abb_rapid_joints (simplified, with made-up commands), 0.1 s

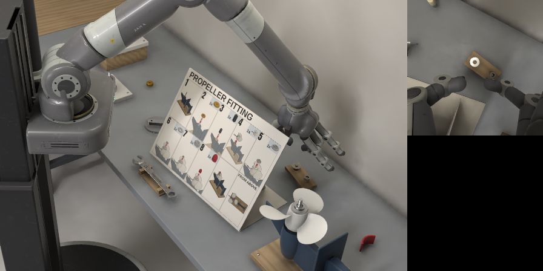R joints -8 46 -9 92 22 43 -1, 700 73 121, 16 22 -96, 83 -56 0, 28, tips 0 -27 157, 30 124 157, 0 24 160, -30 119 162. Torso joints 822. Base. Camera 318 -1370 1308, 6 78 -62, 100 -3 5
MoveAbsJ [-7.8,45.8,-9.3,92.4,21.8,43.1,-0.6], v10, fine, tool0;
g_MoveTo 27.7;
Set_thumb [0.0,-26.6,157.5];
Set_index [30.3,124.4,157.2];
Set_middle [0.0,24.4,160.1];
Set_ring [-30.3,118.9,162.1];
Set_torso [822.4];
Set_base [0.0,0.0,0.0];

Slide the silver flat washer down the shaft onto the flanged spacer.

MoveAbsJ [-10.9,48.5,-11.8,89.4,18.9,45.1,2.8], v150, fine, tool0;
g_MoveTo 27.8;
Set_thumb [0.0,-26.9,158.4];
Set_index [30.3,125.0,156.4];
Set_middle [0.0,24.5,160.4];
Set_ring [-30.3,124.4,156.4];
Set_base [-0.2,0.0,0.0];
